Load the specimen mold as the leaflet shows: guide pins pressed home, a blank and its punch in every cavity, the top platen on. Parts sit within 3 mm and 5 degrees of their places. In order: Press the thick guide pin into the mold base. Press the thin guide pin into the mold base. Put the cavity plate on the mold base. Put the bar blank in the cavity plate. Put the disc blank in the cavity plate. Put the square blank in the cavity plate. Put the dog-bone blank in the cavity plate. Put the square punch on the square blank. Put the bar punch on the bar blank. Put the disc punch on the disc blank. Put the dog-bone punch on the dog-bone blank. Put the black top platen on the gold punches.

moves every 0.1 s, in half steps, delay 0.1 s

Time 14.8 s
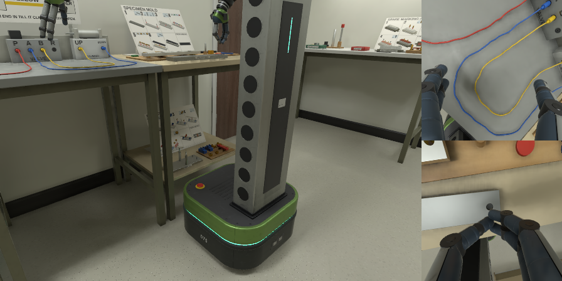C523 R512507615504599514577488562000t500495644i512504646m488503646e583436557 L364495495466590528497469595126t500575645i512426647m488426647e463437493

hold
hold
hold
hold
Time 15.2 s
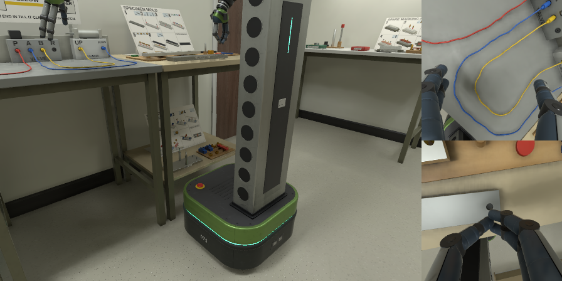C523 R512507615504599514577488562000t500495644i512504646m488503646e583436557 L364495495466590528497469595126t500575645i512426647m488426647e463437493

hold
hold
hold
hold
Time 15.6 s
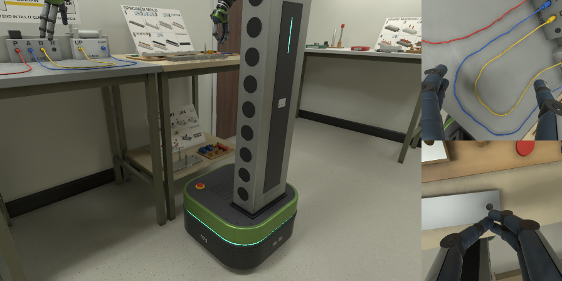C523 R512507615504599514577488562000t500495644i512504646m488503646e583436557 L364495495466590528497469595126t500575645i512426647m488426647e463437493

B499499501
B497492505
B494482512
B490472519
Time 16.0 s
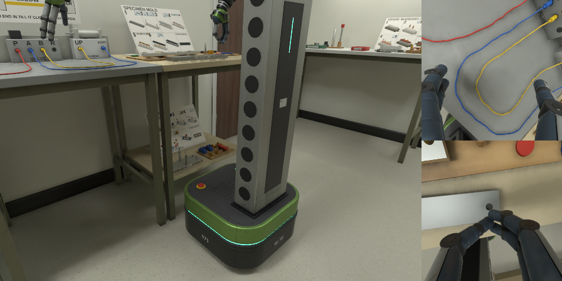C523 R513507615505599514577488563000t500495644i512504646m488503646e584436558 L366496494466590528496469595126t500575645i512426647m488426647e465437493

B486463525
B483455530
B481449535
B479444539
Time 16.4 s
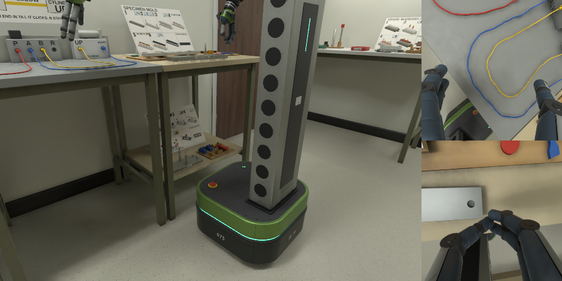C523 R525507621503599514570488570000t500495644i512504646m488503646e601436571 L391495486463590525487469594126t500575645i512426647m488426647e490437495

B478440541
B478438541
B479439541
B479441540
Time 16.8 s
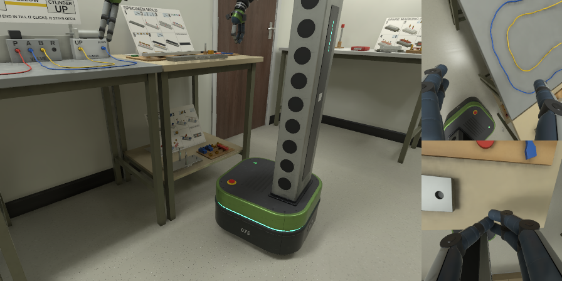C523 R537507629501599514562488578000t500495644i512504646m488503646e616436586 L419495480461590520477469592126t500575645i512426647m488426647e512437499

B480445538
B482451534
B485458529
B487466523
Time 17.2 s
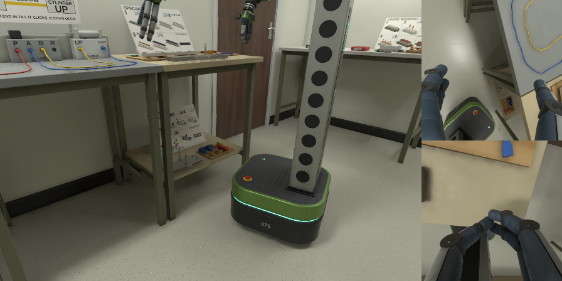C523 R549507640499599514552488585000t500495644i512504646m488503646e634436609 L450494478458590515466469589126t500575645i512426647m488426647e543437509

B491476517
B495486510
hold
hold
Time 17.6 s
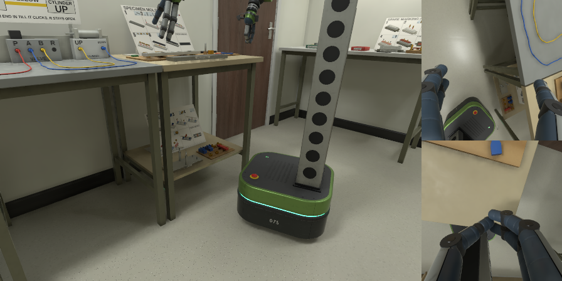C523 R552507644499599514549488586000t500495644i512504646m488503646e638436615 L459494478458590514463469587126t500575645i512426647m488426647e551437512

hold
hold
hold
hold
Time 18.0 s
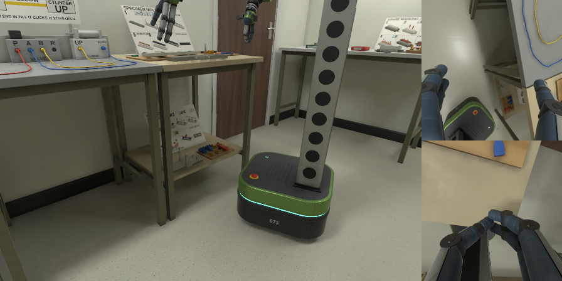C523 R551507642499599514549488586000t500495644i512504646m488503646e638436615 L457495477458590514463469587126t500575645i512426647m488426647e551437512

R509506515502494502500
R513516526507486503500t500495500i500505500m500505500
R522530555514472508500t500488501i500513501m500513501
R533544579520458509500t500484502i500517501m500518501
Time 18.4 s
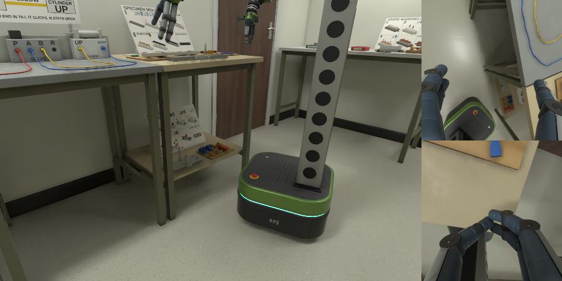C523 R553510647496598517543486589000t500491644i512507646m488506646e638436613 L458495477458590514463469587126t500575645i512426647m488426647e551437512

R545552600526448508500t500487501
R549554611529442505500m500509500
R551560613530438499500
R553564612531436490500
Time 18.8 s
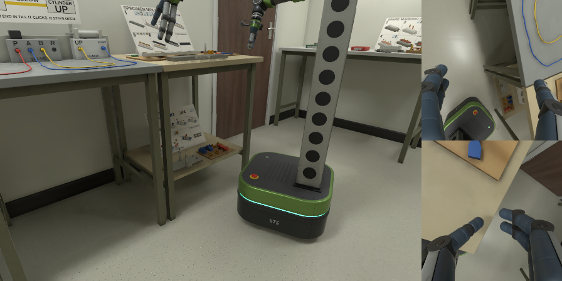C523 R560519664485595529515473595025t500478645i512520647m488521647e632436610 L458495477458590514463469587126t500575645i512426647m488426647e551437512

R558570605527438483500
R566570596522442478500
R584564584511448474500
R601554573501456471500
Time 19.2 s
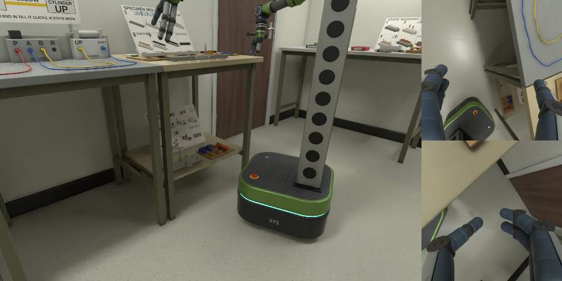C523 R570530681483592535480462590026t500478645i512521647m488521647e624438614 L458495477458590514463469587126t500575645i512426647m488426647e551437512

R616538558489468472500
R628524544481478473500
R636510532473486476500
R638498524470490481500
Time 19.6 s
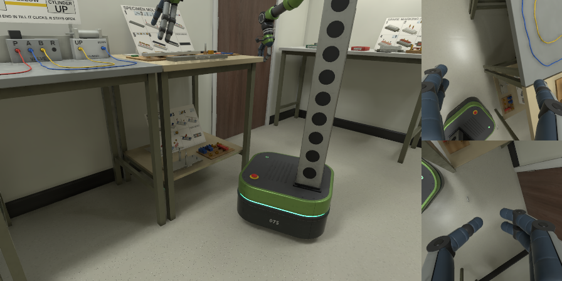C523 R590535689492596525461474588026t500478645i512521647m488521647e617439619 L458495477458590514463469587126t500575645i512426647m488426647e551437512

R637492518467494486500
R631488515465498488500
R612488512470500489500
R589490508476500492500
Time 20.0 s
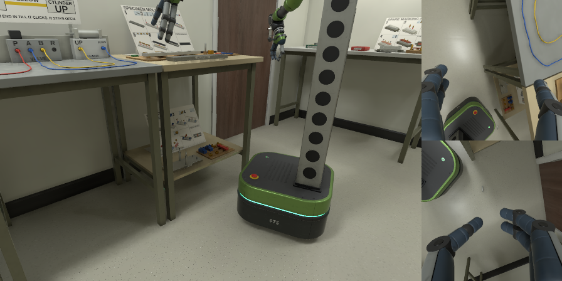C523 R611534691497600506457493590026t500478645i512521647m488521647e614439626 L458495477458590514463469587126t500575645i512426647m488426647e551437512

R556494506485500495500
R529496503
hold
hold
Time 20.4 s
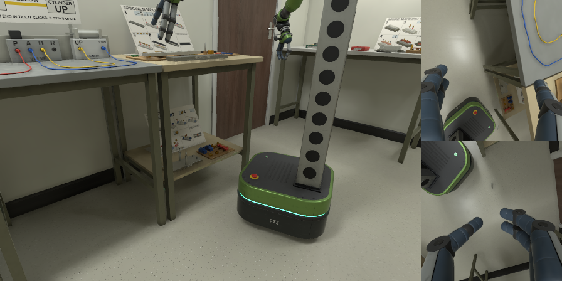C523 R618533692499600500457500590026t500478645i512521647m488521647e614439630 L458495478458590514463469587126t500575645i512426647m488426647e551437512

hold
hold
R502502502 L502502500
R502510502e500510500 L502508500e500510500
R502518500e500520500 L502516500e500520500
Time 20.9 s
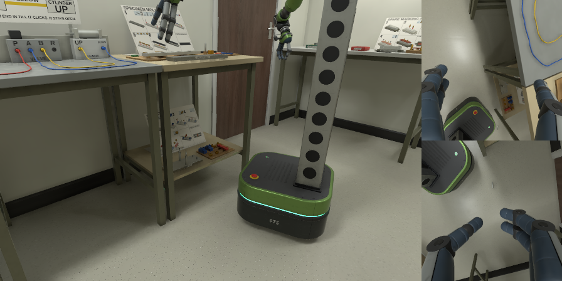C523 R618533692500600500457500590026t500478645i512521647m488521647e614439630 L458495477458590514463469587126t500575645i512426647m488426647e551437512

R502526500e500530498 L502526500e500530500
R502534500e500536498 L502534500e500536500
R502544500e500544500 L502542500e500544500
R502552500e500550502 L502550500e500550500
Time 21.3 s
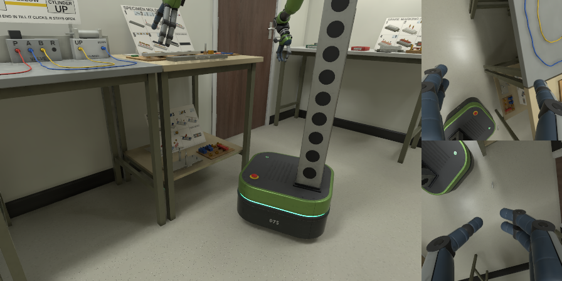C523 R618537692500600500457500590026t500478645i512521647m488521647e614443630 L458499477458590514463469587126t500575645i512426647m488426647e551441512

R502560500e501554504 L502558500e500554500
R502564500e499554506 L502564500e500554498
R502562500e499554504 L502562500e500554498
R502556500e500554502 L502556500e500554500
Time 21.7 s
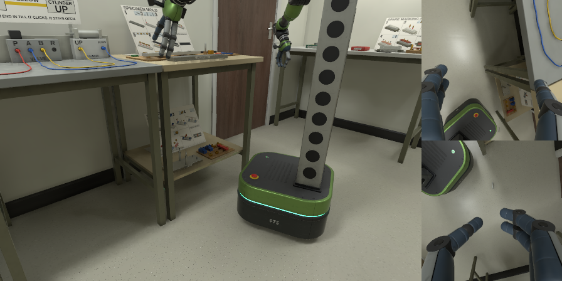C523 R618547692500600500457500590026t500478645i512521647m488521647e614452631 L458509477458590514463469587126t500575645i512426647m488426647e550449511

R502554500e500554500 L502552500e500554500
R502552500e500554500 L502552500e500554500
R502554500e500554500 L502552500e500554500
R502554500e500554500 L502554500e500554500
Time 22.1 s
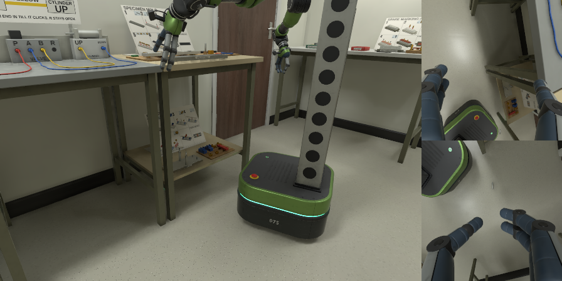C523 R618557692500600500457500590026t500478645i512521647m488521647e614463631 L458519477458590514463469587126t500575645i512426647m488426647e550460511

R500554500e500554500 L502552500e500554500
R500554500e500554500 L502554500e500554500
R500554500e500554500 L502552500e500554500
R502552500e500554500 L502550500e500554500
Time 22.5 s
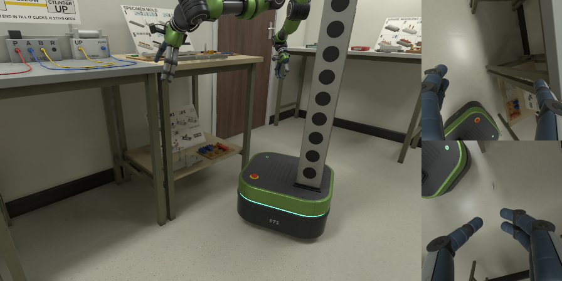C523 R618566692500600500457500590026t500478645i512521647m488521647e614472631 L458528477458590514463469587126t500575645i512426647m488426647e550469511

R502554500e500554500 L502552500e500554500
R502554500e500554500 L502552500e500554500
R502554500e500554500 L502552500e500554500
R502552500e500554500 L502552500e500554500
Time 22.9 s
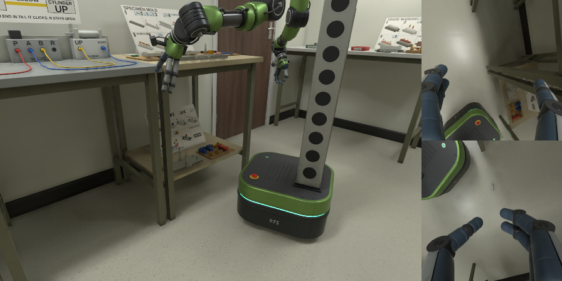C523 R618574692500600500457500590026t500478645i512521647m488521647e614478631 L458536477458590514463469587126t500575645i512426647m488426647e550476511

R502550500e500554500 L502550500e500554500
R502550500e500554498 L502550500e500554500
R502554500e500554500 L502554500e500554500
R502556500e500554500 L502554500e500554500
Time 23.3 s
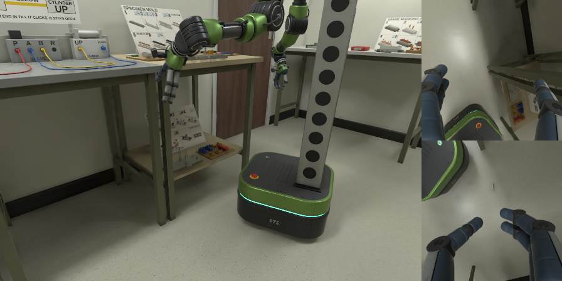C523 R618584692500600500457500590026t500478645i512521647m488521647e614490631 L458546477458590514463469587126t500575645i512426647m488426647e550487511

R500554500e500554500 L502552500e500554500
R500554500e500554502 L502552500e500554500
R500552500e500554500 L502552500e500554500
R502554500e500554500 L502554502e500554500
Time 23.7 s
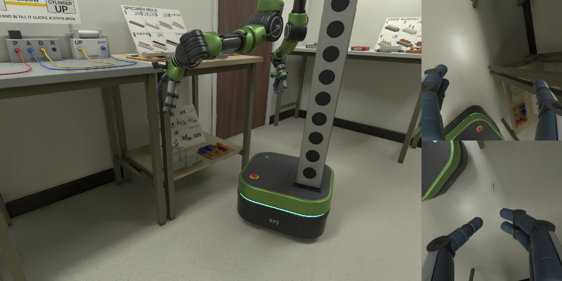C523 R618592692500600500457500590026t500478645i512521647m488521647e614496631 L458554477458590514463469587126t500575645i512426647m488426647e550494511

R502552500e500554500 L502552500e500554500
R502552500e500554500 L502552500e500554500
R502552500e500554500 L502550500e500554500
R502552500e500554500 L500550500e500554500
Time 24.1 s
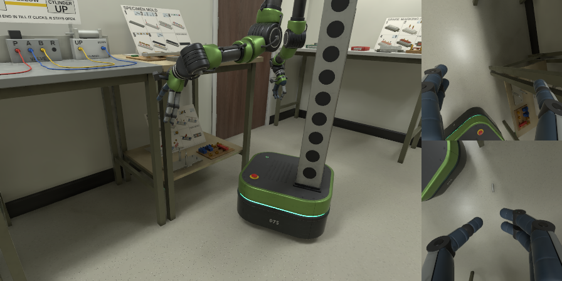C523 R618601692500600500457500590026t500478645i512521647m488521647e614505631 L458563477458590514463469587126t500575645i512426647m488426647e550503511

R502554500e500554500 L500552500e500554500
R500556500e500554500 L502554500e500554500
R500554500e500554500 L502554500e500554500
R500554500e500554500 L502552500e500554500
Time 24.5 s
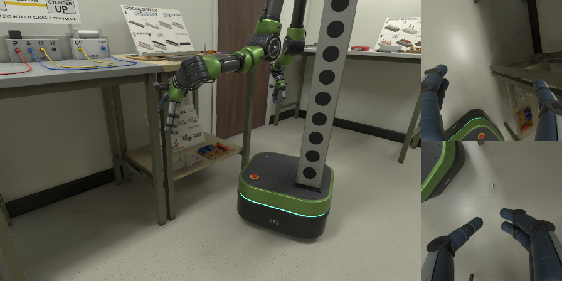C523 R618611692500600500457500590026t500478645i512521647m488521647e614516631 L458573477458590514463469587126t500575645i512426647m488426647e550514511

R502552500e500554500 L502552500e500554500
R502554500e500554500 L502552500e500554500
R502552500e500554500 L502550500e500554500
R500546500e499554496 L502546500e500554502
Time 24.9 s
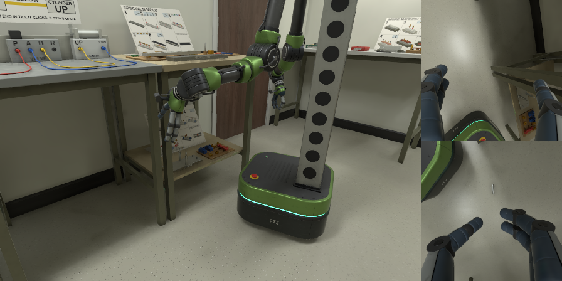C523 R618620692500600500457500590026t500478645i512521647m488521647e614525631 L458581477458590514463469587126t500575645i512426647m488426647e550523511

R500538500e501552494 L500538500e502552502
R500530500e501542494 L500530500e502542502
R502522500e500528498 L500520500e500528502
hold
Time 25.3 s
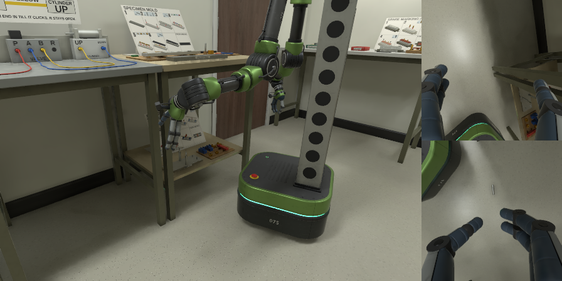C523 R618626692500600500457500590026t500478645i512521647m488521647e614532630 L458588477458590514463469587126t500575645i512426647m488426647e551530512

hold
L502502502
hold
hold
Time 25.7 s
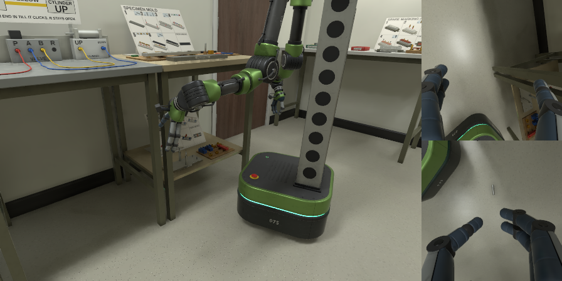C523 R618627692500600500457500590026t500478645i512521647m488521647e614533630 L458589478458590514463469587126t500575645i512426647m488426647e551531512

L502500500
hold
R500502500
R500506500e500506502 L502504500e500506500
R500512500e500514502 L502512500e500514500
R500520500e500522500 L500520500e500522500
R502530502e500530500 L500528500e500530500
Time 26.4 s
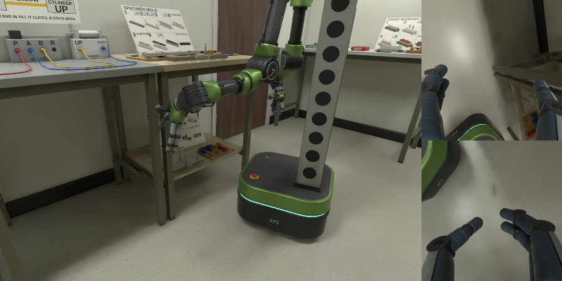C523 R618628692500600500457500590026t500478645i512521647m488521647e614535630 L458590477458590514463469587126t500575645i512426647m488426647e551532512

R502538500e500538500 L500536500e500538500
R502546500e500546502 L502546500e500546500
R500554500e500550502 L502554500e500550500
R500562500e499552506 L502560500e500552498
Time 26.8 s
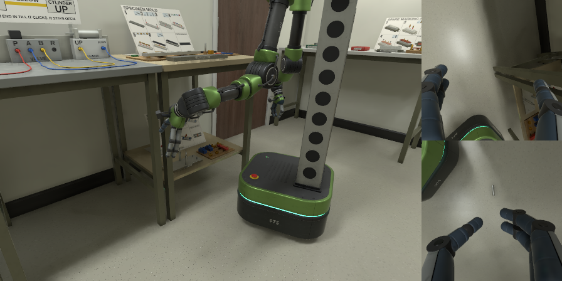C523 R618633692500600500457500590026t500478645i512521647m488521647e614539631 L458595478458590514463469587126t500575645i512426647m488426647e551537512

R500562500e499552506 L502560500e500552498
R500560500e501552504 L500558500e500552498
R502554500e500554502 L500554500e500552500
R502552500e500554500 L500552500e500554500
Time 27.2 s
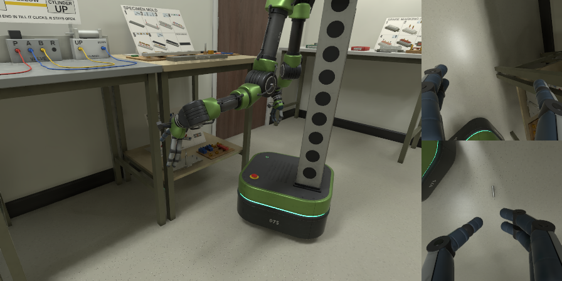C523 R618644692500600500457500590026t500478645i512521647m488521647e614548631 L458605477458590514463469587126t500575645i512426647m488426647e550546511

R502552500e500554500 L502552500e500554500
R500554500e500554500 L502552500e500554500
R500552500e500554500 L502550500e500554500
R500554500e500554500 L502552500e500554500
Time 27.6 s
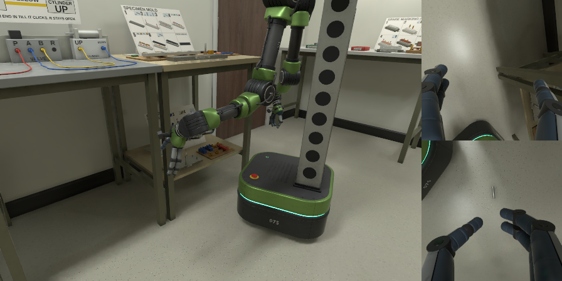C523 R618654692500600500457500590026t500478645i512521647m488521647e614559631 L458615477458590514463469587126t500575645i512426647m488426647e550557511

R502552500e500554500 L502552500e500554500
R502556500e500554500 L502554500e500554500
R502554500e500554500 L500554500e500554500
R500552500e500554500 L500552500e500554500
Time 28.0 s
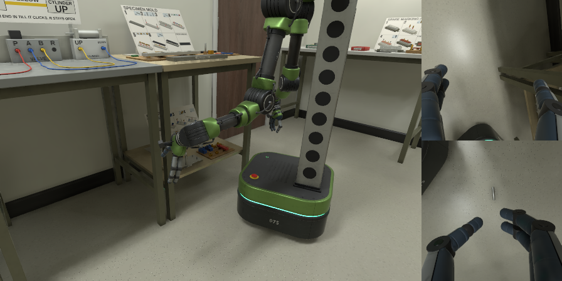C523 R618663692500600500457500590026t500478645i512521647m488521647e614568631 L458624477458590514463469587126t500575645i512426647m488426647e550566511

R500550500e500554500 L500550500e500554500
R500554500e500554500 L502552500e500554500
R500556500e500554500 L502554500e500554500
R500554500e500554500 L502554500e500554500
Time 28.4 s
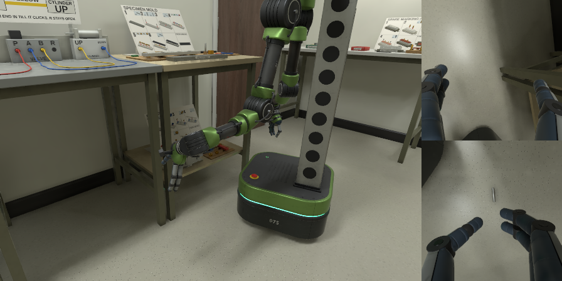C523 R618671692500600500457500590026t500478645i512521647m488521647e614577631 L458633477458590514463469587126t500575645i512426647m488426647e550574511

R500552500e500554500 L500552500e500554500
R500552500e500554500 L500550500e500554500
R502556500e500554500 L500552500e500554500
R502554500e500554500 L500552500e500554500
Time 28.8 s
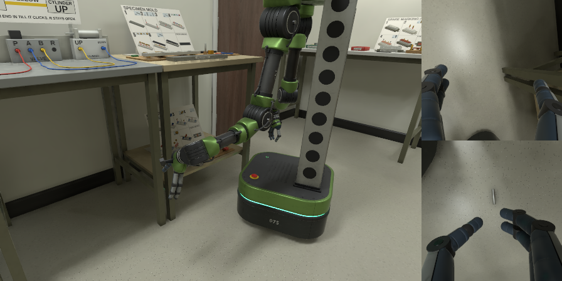C523 R618680692500600500457500590026t500478645i512521647m488521647e614586631 L458642477458590514463469587126t500575645i512426647m488426647e550583511

R502552500e500554500 L502552500e500554500
R500552500e500554500 L502552500e500554500
R500552500e500554500 L502552500e500554500
R500554500e500554500 L500552500e500554500
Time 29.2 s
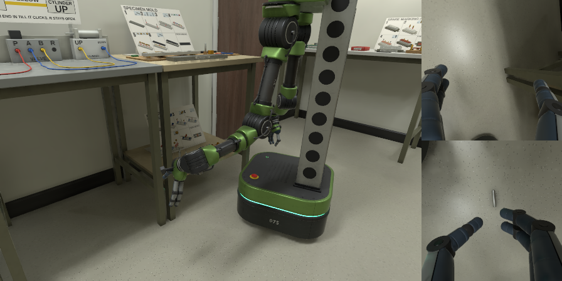C523 R618689692500600500457500590026t500478645i512521647m488521647e614595631 L458651477458590514463469587126t500575645i512426647m488426647e550592511

R500554500e500554500 L500552500e500554500
R500554500e500554500 L500552500e500554500
R500554500e500554500 L500552500e500554500
R500554500e500554500 L502554500e500554500
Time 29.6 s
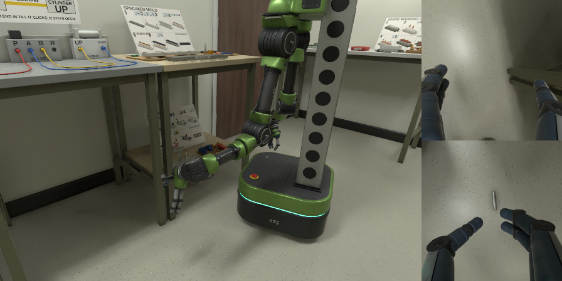C523 R618698692500600500457500590026t500478645i512521647m488521647e614604631 L458660477458590514463469587126t500575645i512426647m488426647e550601511

R500554500e500554500 L502554500e500554500
R500554500e500554500 L502554500e500554500
R500554500e500554500 L500552500e500554500
R500552500e500554500 L500552500e500554500
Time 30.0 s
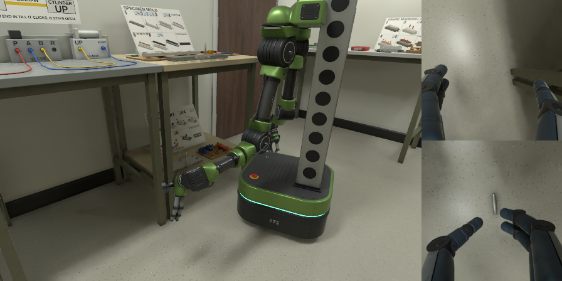C523 R618707692500600500457500590026t500478645i512521647m488521647e614612631 L458669477458590514463469587126t500575645i512426647m488426647e550610511

R500552500e500554500 L500552500e500554500
R502552500e500554498 L500550500e500554500
R502548500e499554496 L500546500e502554502
R500540500e501552494 L500538500e502554502
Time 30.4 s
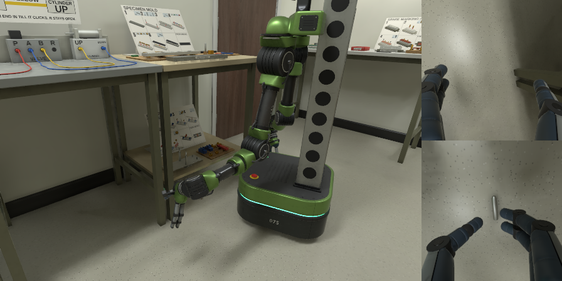C523 R618716692500600500457500590026t500478645i512521647m488521647e614621631 L458678477458590514463469587126t500575645i512426647m488426647e550619511

R500530500e501542494 L502530500e502542502
R500520500e500528498 L502520500e502528502
R500512500
hold
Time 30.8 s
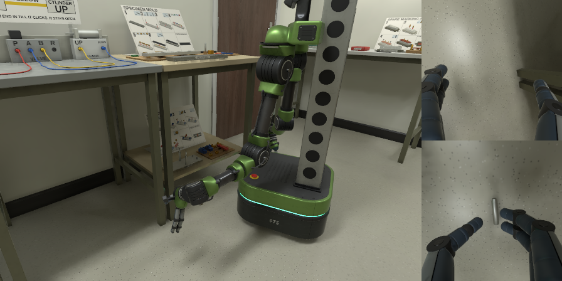C523 R618720692500600500457500590026t500478645i512521647m488521647e614627630 L458682477458590514463469587126t500575645i512426647m488426647e551624512

L500502500
hold
hold
hold
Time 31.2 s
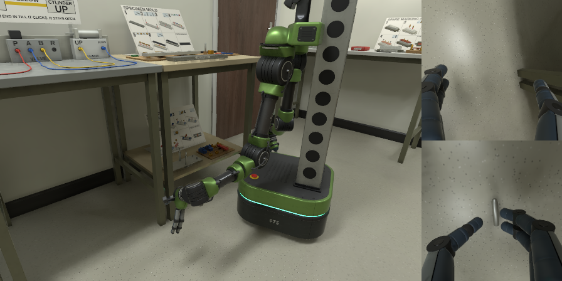C523 R618721692500600500457500590026t500478645i512521647m488521647e614627630 L458683477458590514463469587126t500575645i512426647m488426647e551625512

R506516509
R509532517
R509548517
R506554509
R503554504
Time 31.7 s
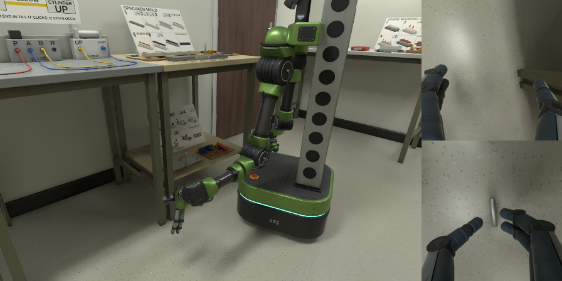C523 R619726694500600500457500590026t500478645i512521647m488521647e614627637 L458683477458590514463469587126t500575645i512426647m488426647e551625512

R500552500
R500544498
R500534500
R500524500
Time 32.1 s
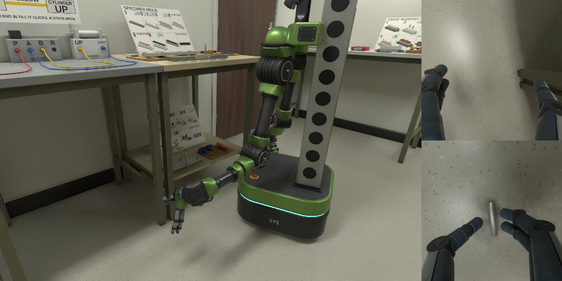C523 R619734694500600500457500590026t500478645i512521647m488521647e614626642 L458683477458590514463469587126t500575645i512426647m488426647e551625512

R500516500
R500510500
R500506500
hold
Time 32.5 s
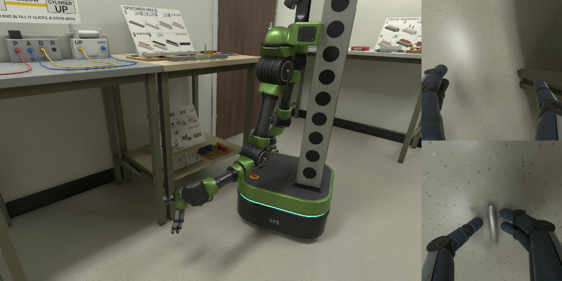C523 R619737694500600500457500590026t500478645i512521647m488521647e614625645 L458683477458590514463469587126t500575645i512426647m488426647e551625512

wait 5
R498500498
hold
hold
hold
